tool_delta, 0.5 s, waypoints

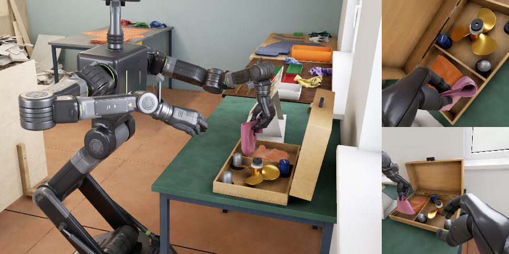R 21 514 1339, 28 70 66, 95 -8 -31, 30, tips 15 25 124, 23 70 126, 6 69 125, -10 40 66, -22 39 60. L 264 607 1605, -41 86 31, -68 -52 51, 0, tips 15 -37 126, 25 -53 126, 7 -52 126, -10 -43 56, -22 -42 51. Base. Camera 1556, 1 36 93, 100 -2 0

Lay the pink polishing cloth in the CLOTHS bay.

R500500500t500500500m500500500r500500500l500500500 L504504511498499502499t502481494i497508497m499508496r500501501l500500500 B500500500
